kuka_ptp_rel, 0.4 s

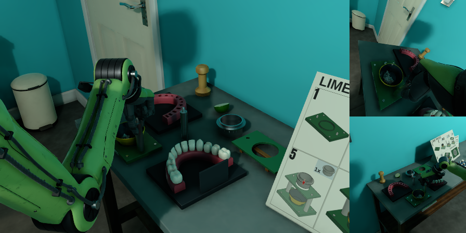R joints 22 3 95 -80 5, 598 -184 89, 1 0 -100, 100 -8 1, 11, tips 17 28 124, 15 63 125, 7 44 70, -10 41 61. Torso joints 759. Base. Camera -161 -483 589, 83 22 -51, 22 -97 -7

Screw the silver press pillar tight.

GRIP(3.8)
SET_thumb({thumb_x -15.0, thumb_y 7.5, thumb_z 0.1})
SET_index({index_x 15.0, index_y -7.5, index_z 0.1})
